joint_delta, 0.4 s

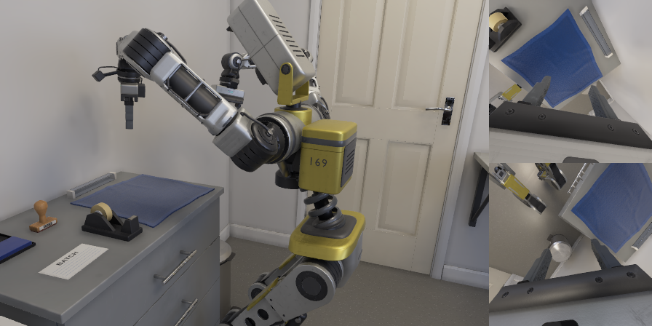R joints 147 44 -120 117 -46 74 -86, 346 -126 222, 5 22 -97, 55 81 21, 76. L joints 137 24 -126 77 -50 82 -94, 510 148 249, 14 -5 -99, 71 -69 14, 74. Torso joints 312. Base. Camera -301 916 437, 45 -85 -28, -88 -48 2

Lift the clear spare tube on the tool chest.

R479458445596414286787484 L383491502418398423719484 T501 B500500500
